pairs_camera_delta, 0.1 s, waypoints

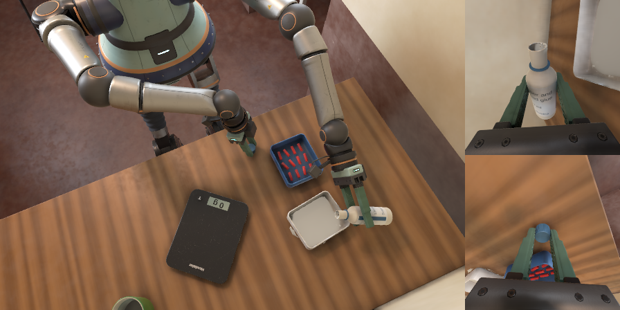R 54 -21 1001, 31 44 85, 30 -89 35, 24. L 317 162 835, 29 96 -4, -24 12 96, 41. Camera 937, -6 -38 -92

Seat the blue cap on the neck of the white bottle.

R: position x=+0 y=-1 z=+0 rotation rx=+0.2 ry=+0.0 rz=+0.2 grip=-24 | L: position x=-2 y=-3 z=-2 rotation rx=-1.6 ry=-5.0 rz=+0.0 grip=-6
